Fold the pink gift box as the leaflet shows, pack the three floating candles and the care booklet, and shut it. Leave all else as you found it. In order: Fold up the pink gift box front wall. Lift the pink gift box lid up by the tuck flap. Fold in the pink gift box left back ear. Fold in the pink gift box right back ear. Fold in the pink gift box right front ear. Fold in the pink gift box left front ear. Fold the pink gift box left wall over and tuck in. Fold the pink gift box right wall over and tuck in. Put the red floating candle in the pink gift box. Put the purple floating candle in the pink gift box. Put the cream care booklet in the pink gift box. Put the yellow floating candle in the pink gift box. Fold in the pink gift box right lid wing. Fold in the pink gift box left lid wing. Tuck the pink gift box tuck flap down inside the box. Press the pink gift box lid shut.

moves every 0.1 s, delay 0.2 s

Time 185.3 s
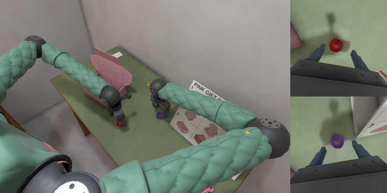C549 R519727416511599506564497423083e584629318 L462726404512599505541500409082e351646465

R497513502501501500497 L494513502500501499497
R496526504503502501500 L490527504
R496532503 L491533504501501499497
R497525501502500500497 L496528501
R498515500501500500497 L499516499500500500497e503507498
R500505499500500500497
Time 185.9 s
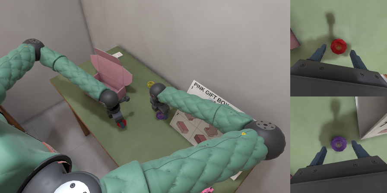C549 R518737418511599508563500422079e583636319 L459736405513599506540500408076e347652464

R500499499500500500497
R499498499500500500497
R499498499500500500497 L499499500500500500497
R499498500500500500497
R499499499500500500497 L499499500500500500497
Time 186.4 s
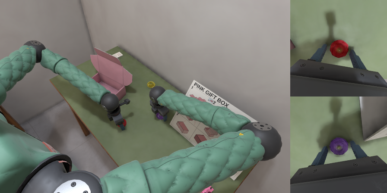C549 R518739418510599509563500422071e582637320 L459739405513599505540500409070e348652464

R499499499500500500497
R499499499500500500497 L499499499501500500497
R499499500500500500497
R499498500500500499497 L499499499500500500497
R500498499500500499497
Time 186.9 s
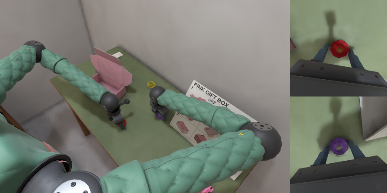C549 R518739418510599508563500422064e582637320 L459739405513599506540500409064e348652464

R499499499500500500497 L499499499500500500497
R499499499500500500497
R499499499500500500497 L500499499500500500497
R500498499500500500497
R500499500500500500497 L499499500500500500497
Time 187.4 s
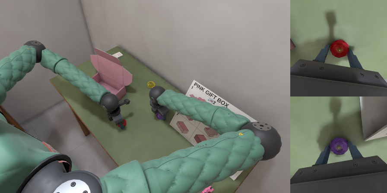C549 R518739418511599508563500422056e582637320 L459739405513599506540500409055e348653464

R499498500500500500497
R498499499500500500497 L499499499500500500497
R499499499
R499499499501500500497 L499498499500500500497
R500498499501500500497 L499498500500500500497
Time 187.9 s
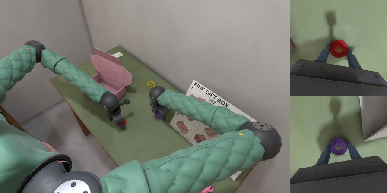C549 R518739418511599508563500422052e582637320 L459739405513599506540500409052e348653464

R499499499500500500497 L499499500500500499497
R499499500500500500497 L499499499500500499497
R499499500500500500497 L499499499500500500500
L499496500
L499483502500500500497
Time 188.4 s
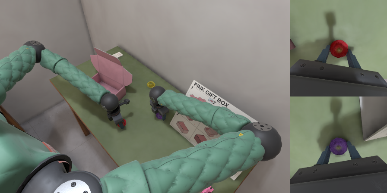C549 R518739418510599509563500422052e582637319 L459739405513599505540500409052e347653464

L497468506
L492457517
L486453530500498500500e473466504
L481456541500496500500e464465502
L479462547500494500500e461469499
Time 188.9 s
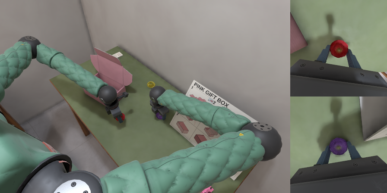C549 R518739418510599509563500422052e582637320 L457724412513599506541500409052e340643465

L476473550500491500500
R499498499500500500497 L474480553500487500500
L471490555500483501500
L470497555501481501500e466494491
L469505555501481500500e469498490
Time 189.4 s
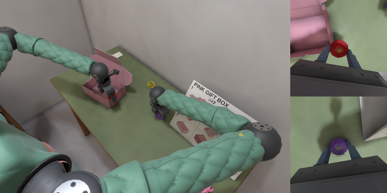C549 R518739418510599509563500422052e582637319 L445712438512599507557499418052e318632463

L471510552501484500500e474501491
R500499499 L470516553500487500500e478504491
L472519550500490500500
L473526547501492500500
L477532540501494500500
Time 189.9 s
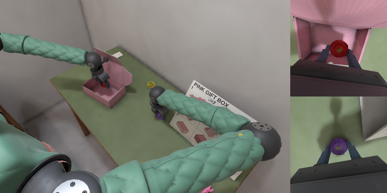C549 R518739418510599509563500422052e582637319 L430718467509599510577500436052e302631458

L485538526
L494539511e510516502
L499531501e514513504
R500497499 L500520499
R497484499e499491506 L501508498
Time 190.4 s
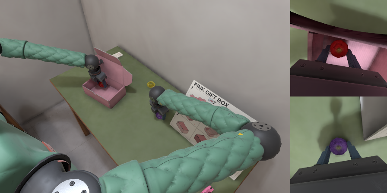C549 R518739418510599509563500422052e582637319 L423736479508599511580500441052e301638456

R492469501500499500500e499486507 L500501498500499500515
R477461506500497500500e494484518
R461462510500496500500
R450465517500495500500
R448473520500496500500 L500496500
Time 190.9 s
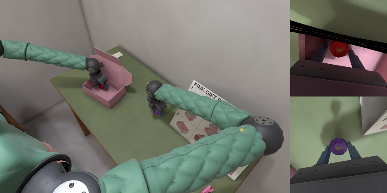C549 R509726421510599509565500424052e581630325 L423739478508599511581500441067e301639456

R446476523500497500500 L501482499
R444478523500498500500 L500464499
R445481524500498500500e466498550 L497448500
R444483525500497500500e463498550 L491441503
R445487528501497500500e460499549 L477447512
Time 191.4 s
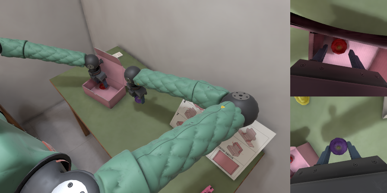C549 R481714433510599509569500428052e568627348 L423727479508599511581500441067e298634455

R446493530501497500500 L462461521
R446498533500496500500 L451474528e466488482
R447504534500496500500 L448483533e469490482
R453511535500495501500 L452490538e478495486
R460518535501494501500 L459491544e488497492
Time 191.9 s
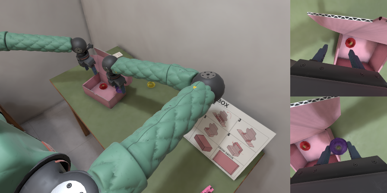C549 R454712450510599510574499432052e547627372 L404709491509599511581499441067e281625447

R477526530501493500500 L470491551e500498500
R491535523501493500500 L480490557501498500505
R502544512501495501500 L497493558500491500500
R503547504501497501500 L513495558500483501511
R502536500 L530499552500477501500e557506533
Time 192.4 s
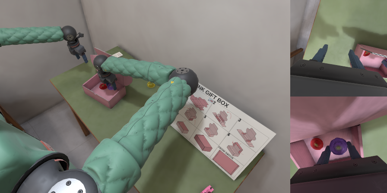C549 R442728464508599511580500440052e533637381 L390705518508599511584499445072e280624447

R501521499 L540500548500472501508e564505533
R500508498 L547501543500468500500e573507534
R500501498500500499515 L550503539500467500507e576510530
L552506537500467500500e581513527
R500498499500500500500 L552509537500467500508e586515523
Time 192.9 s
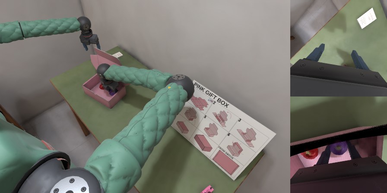C549 R443739465508599511581500441052e531643382 L409707543502599511600499490093e309626460

L550514537500467501500e590519517
R501496498 L549518536500467501506e596522512
R501484498 L544524532501470500500e595526506
R500468498 L540528529501472500500
R502452497 L526530517501481500500
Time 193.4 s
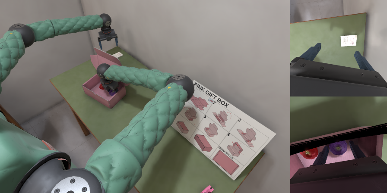C549 R443737465508599511581500441067e531642381 L434715562495600509589500545107e348632467

R505444493500500500503 L513528506501491500500
R516447482 L502518500501497500500
R527459471500500500504
R540474463
R547483460
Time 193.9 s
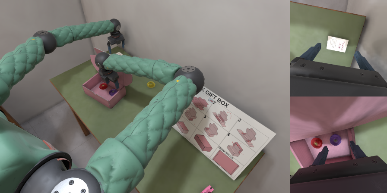C549 R451712457508599512581500441071e541628376 L441727567494600508580500560107e365640466

R551490464
R555491471
R557492482499500500503
R559492493499500500504
R558494507
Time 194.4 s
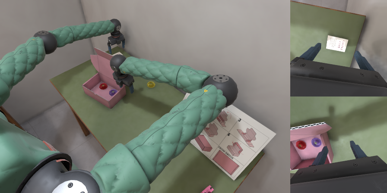C549 R475707443508599511581500441074e563623356 L441727567494599508580500560107e365640466

R555496520500500500504
R545500535e499504501
R535505546500500499503e487506517
R524510553e478511528
R517516554e473519532
